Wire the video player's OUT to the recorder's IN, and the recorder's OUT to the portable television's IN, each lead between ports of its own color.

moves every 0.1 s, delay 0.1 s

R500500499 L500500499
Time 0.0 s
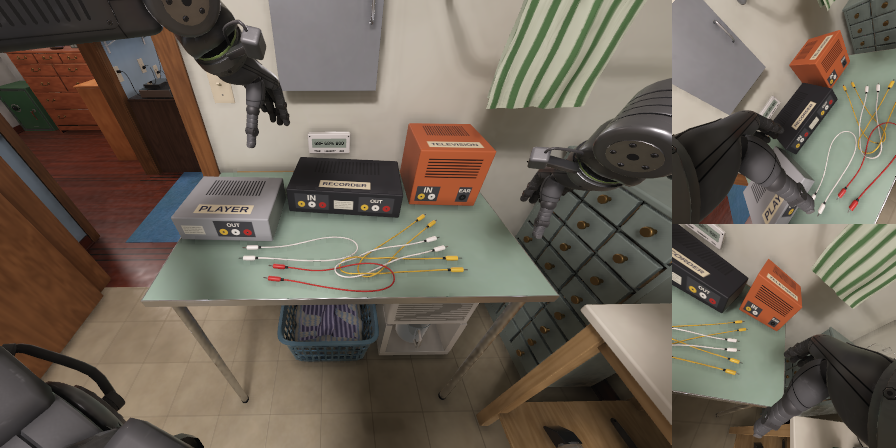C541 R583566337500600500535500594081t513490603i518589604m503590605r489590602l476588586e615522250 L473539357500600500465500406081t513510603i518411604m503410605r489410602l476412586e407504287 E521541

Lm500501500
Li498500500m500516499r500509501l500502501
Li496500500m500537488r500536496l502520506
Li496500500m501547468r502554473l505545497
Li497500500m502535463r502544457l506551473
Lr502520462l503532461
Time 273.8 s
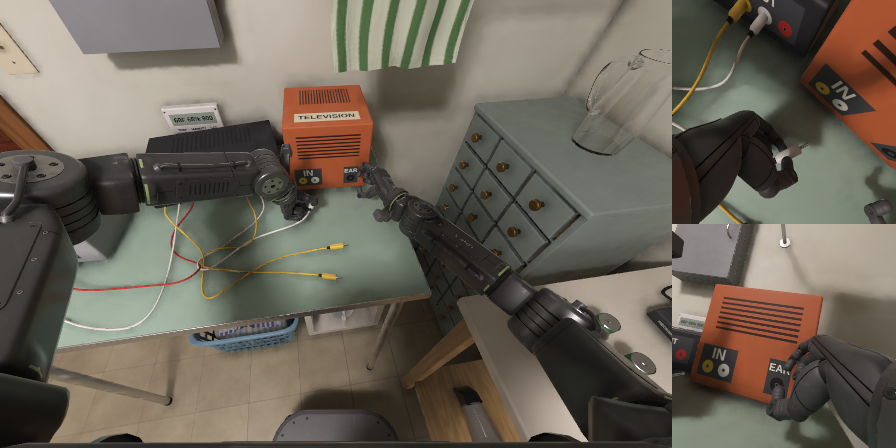C550 R514616386434556550499433575013t514521590i514558591m505537562r492534555l482533550e585602285 L486621368577558525563425479002t514472590i515453592m505462553r492464547l482465543e415553304 E500550

R500506502 L503500504493477492500
R500506501 L503501506493478492500
R500505501 L504502515494483494500
R500505500 L506503525496489496500
L505504528498494498500
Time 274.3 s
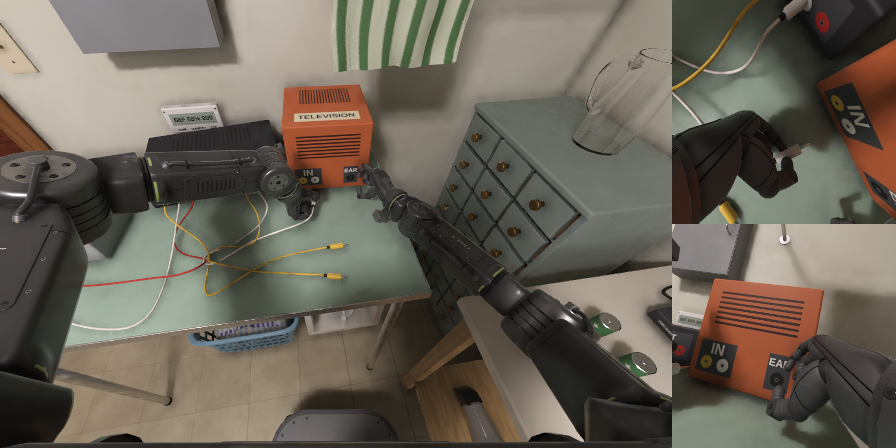C550 R515618387434556550499433575013t514521590i514558591m505537562r492534555l482533550e583603285 L487621372573553543556417506002t514472590i515453592m505462553r492464547l482465543e418554305 E500550

R500504499 L503504525
R500502499 L501504515
L500502507
hold
hold
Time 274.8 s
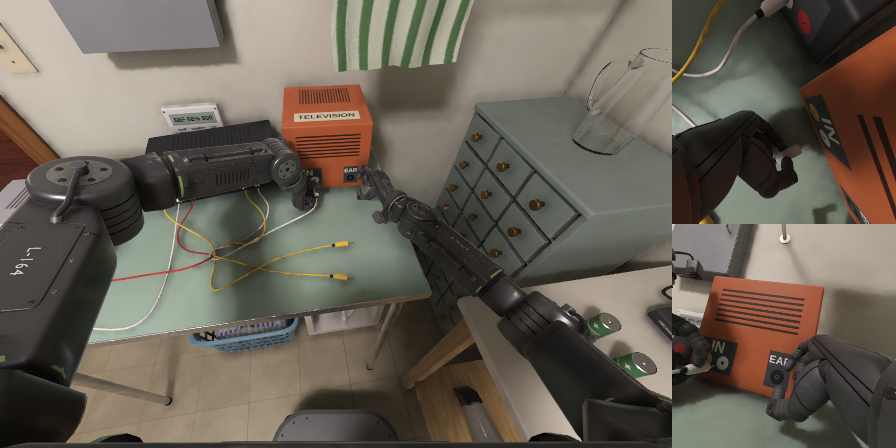C550 R515619387434556550499433575013t514521590i514558591m505537562r492534555l482533550e582604285 L488622380572552546554416511002t514472590i515453592m505462553r492464547l482465543e425558308 E500550

hold
L500500502502497500500t503482490i504518488
L501500505504495501500e505496502
L501499509504495501500e507497502
L500499511t502481489i504518487e509498503
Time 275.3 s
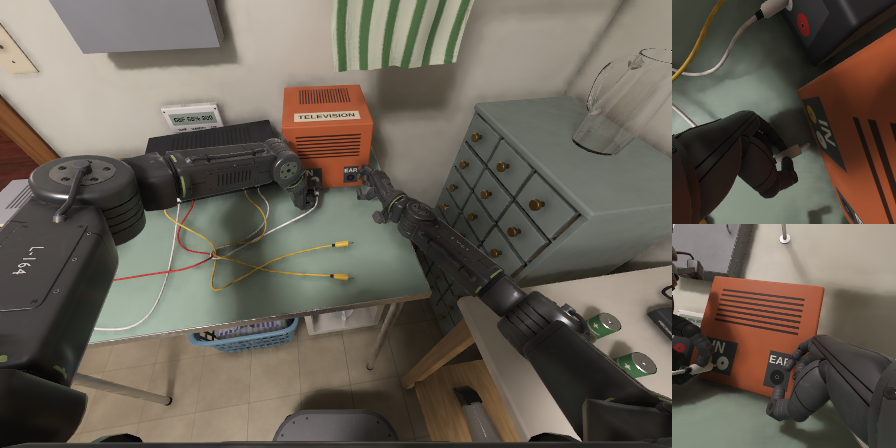C550 R515619387434556550499433575013t514521590i514558591m505537562r492534555l482533550e582604285 L488622382570552549554417510002t514472590i515453592m505462553r492464547l482465543e425558308 E500550

L499500512
L499500512
L499500509
hold
hold
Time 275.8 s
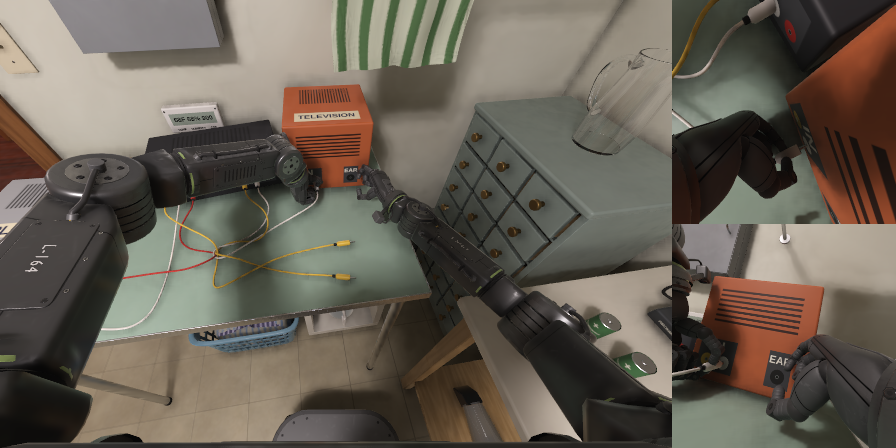C550 R515619387434556550499433575013t514521590i514558591m505537562r492534555l482533550e582604285 L488622387569551551554417510002t514472590i516453592m505462553r492464547l482465543e429558309 E500550

hold
hold
R498492495500501500500
R496481490500503500500
R493466482500505500500
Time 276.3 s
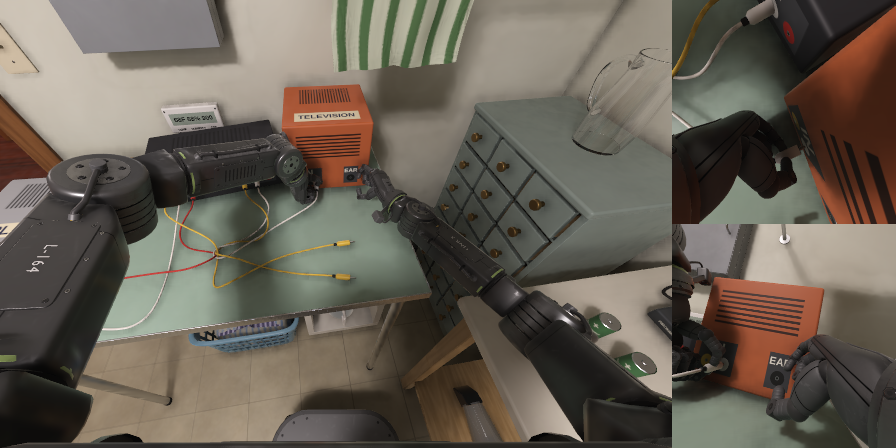C550 R514617386434556550500433575013t514521590i514558591m505537562r492534555l482533550e583603285 L488622387569551551554417510002t513472590i516453592m505462553r492464547l482465543e429558309 E500550

R490454478499507500500e530468509
R488445478498508500500
R487440485498509499500
R487441501497510499500
R487444519497510499500e488463533
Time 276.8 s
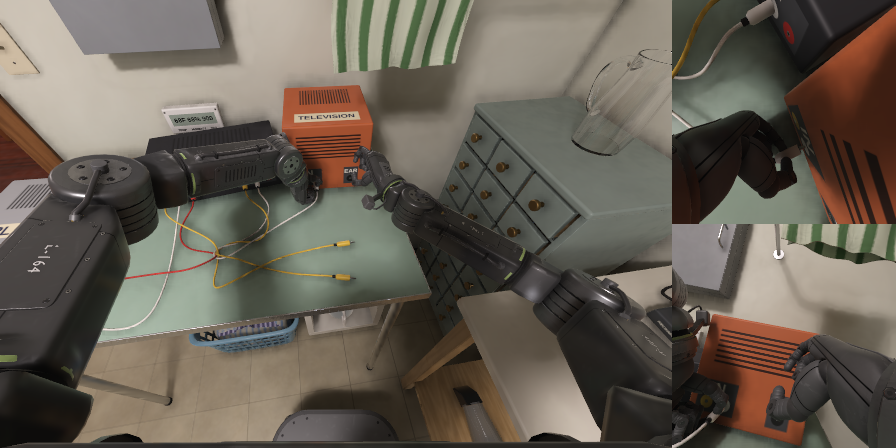C550 R510597380440557556508434575013t514521590i514558591m505537562r492534555l482533550e592592289 L488622387569551551554417510002t513472590i516453592m505462553r492464547l482465543e429558309 E500550

R488449536497510499500e477464536
R489454546498510499500e468465536
R490458553498511499500e461466534
R490463555498511499500e455467531
R491477552499509499500e454475525
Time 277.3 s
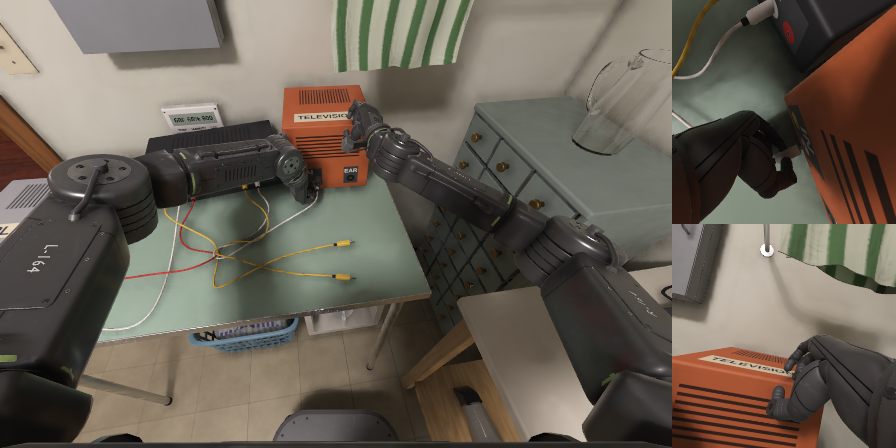C550 R506578397450560562518437576013t514521590i514558591m505537562r492534555l482533550e583578303 L488622387569551551554417510002t513472590i516453592m505462553r492464547l482465543e429558309 E500550

R492494545499507499500e456484518
R494509531e467496509
R497516517500503500500e478503504
R499516507
Rt497498501
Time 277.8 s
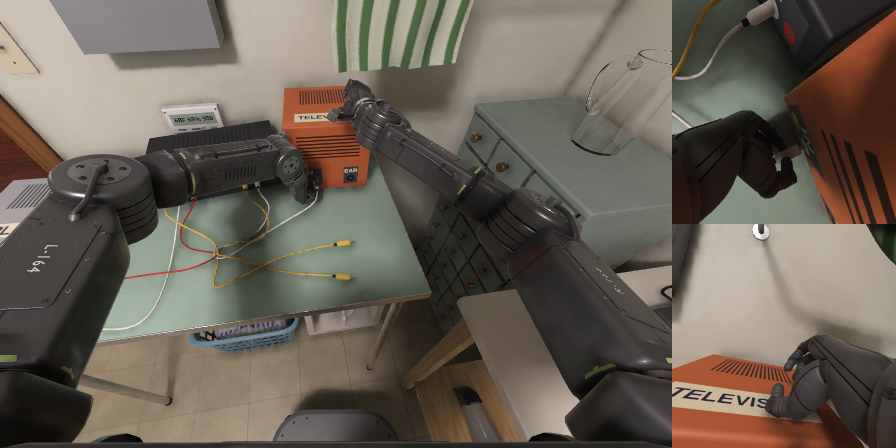C550 R503575411455562565523438575011t517524589i514558591m505537562r492534555l482533550e569571310 L488622387569551552554417510002t514472590i515453592m505462553r492464547l482465543e429558310 E500550

hold
Rt494494502
Rt493493502
Rt492492502
Rt492491502 L500502501501499500500t504479487i505521485
Rt491490502 L499502503503496500500i505521484
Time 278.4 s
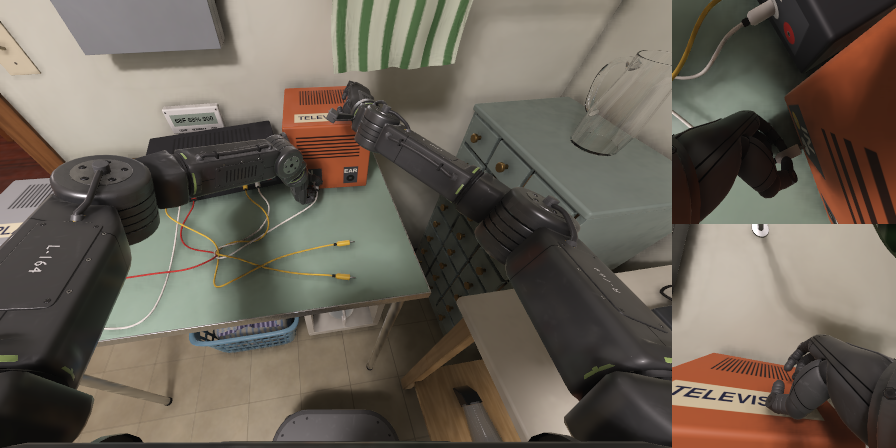C550 R503575411455562564524439576009t518526589i514558591m505537562r492534555l482533550e568571311 L488622388569551551554417510002t514472590i515453592m505462553r492464547l482465543e429558310 E500550

Rt491489502 L499501505503495501500t503478486
Rt490489502 L499501508
Rt490488501 L499501509
Rt489487501 L499500510
L499500512
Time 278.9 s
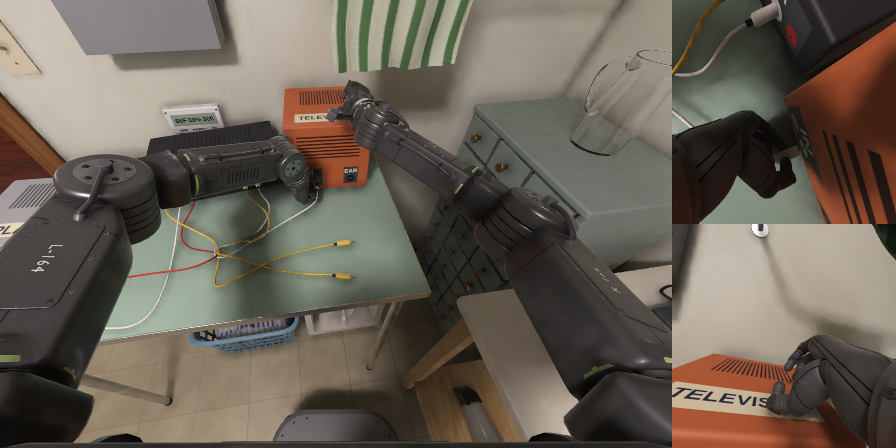C550 R503575412455562564524439576009t517526589i514558591m505537562r492534555l482533550e567571311 L487622389566550556555417510001t512471590i515453593m505462553r492464547l482465543e430558311 E500550

Rt489486501 L500500512
Rt489486501 L500500511
Rt490488500
Rt491489500 L500501507
Rt492489500
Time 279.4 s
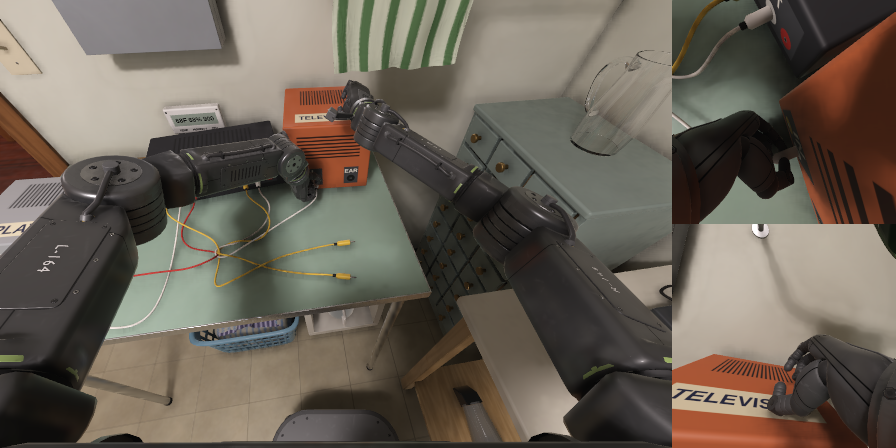C550 R503575412455562564524439575009t515526588i514558591m505537562r492534555l482533550e567571311 L487622391566550556554417511001t511471590i515452593m505462553r492464547l482465543e432559311 E500550

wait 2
Rt494488501
hold
Rt496488501
Rt496488501 L501501507
Rt497488501
hold
